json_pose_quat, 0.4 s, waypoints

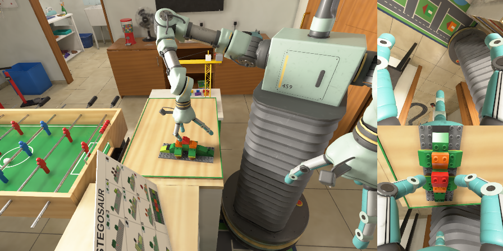R 325 -366 127, 0 0 -100, -100 10 0, 105, tips 0 -34 147, 30 17 147, -98 57 126. L 529 137 340, 0 0 -100, 0 -100 0, 142, tips 0 82 147, 71 -41 147, -71 -41 147. Base. Camera 862 31 708, -64 -45 -62, -54 84 -5
{"right": {"position": [0.325, -0.366, 0.127], "rotation": [0.001, -0.672, 0.741, 0.000], "gripper": 0.105, "thumb": [0.000, -0.034, 0.147], "index": [0.030, 0.017, 0.147], "middle": [-0.098, 0.057, 0.126]}, "left": {"position": [0.529, 0.137, 0.340], "rotation": [0.001, -1.000, -0.001, -0.001], "gripper": 0.142, "thumb": [0.000, 0.082, 0.147], "index": [0.071, -0.041, 0.147], "middle": [-0.071, -0.041, 0.147]}, "base": [0.000, 0.000, 0.000]}

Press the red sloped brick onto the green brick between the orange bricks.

{"right": {"position": [0.326, -0.366, 0.127], "rotation": [-0.001, -0.672, 0.741, 0.001], "gripper": 0.096, "thumb": [0.000, -0.023, 0.149], "index": [0.023, 0.013, 0.148], "middle": [-0.097, 0.057, 0.127]}, "left": {"position": [0.530, 0.137, 0.340]}}
